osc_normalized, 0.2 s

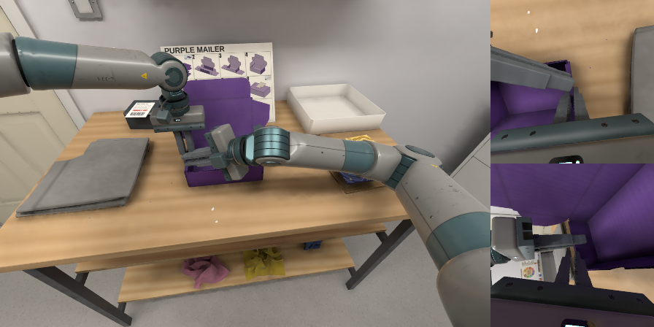R 590 73 81, 49 75 -45, -34 -31 -89, 10. L 633 79 43, 0 -1 -100, 3 100 -1, 9. Base. Camera 133 -15 463, 73 -11 -67, -16 -99 0

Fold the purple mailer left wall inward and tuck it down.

[0.000, -0.002, 0.040, 0.000, 0.000, 0.000, 0.76, 0.000, -0.003, 0.000, 0.005, -0.001, 0.002, 1.00, 0.000, 0.000, 0.000]
